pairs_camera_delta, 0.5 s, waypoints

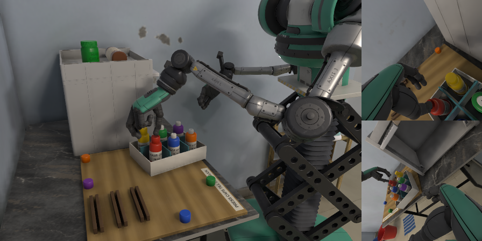R 137 -95 1096, 12 54 -83, -93 35 9, 96, tips 15 -12 123, 21 106 124, 4 106 125, -13 107 122, -28 104 102. L -96 33 784, 1 93 36, 97 -9 22, 34, tips 16 -22 125, 24 -71 125, 6 -71 125, -10 -40 66, -21 -39 60. Base. Camera 1146, 1 -93 -37

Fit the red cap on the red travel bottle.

R: position x=+1 y=+0 z=+0 thumb thumb_x=+0 thumb_y=+0 thumb_z=+0 | L: position x=+22 y=+0 z=+5 rotation rx=-0.2 ry=-0.3 rz=+0.7 grip=+1 thumb thumb_x=-1 thumb_y=+1 thumb_z=+0 index index_x=+0 index_y=+0 index_z=+0 middle middle_x=+0 middle_y=+0 middle_z=+0 ring ring_x=+0 ring_y=+0 ring_z=+0 little little_x=+0 little_y=+0 little_z=+0 | base forward=+0 left=+0 turn_left=+0.0
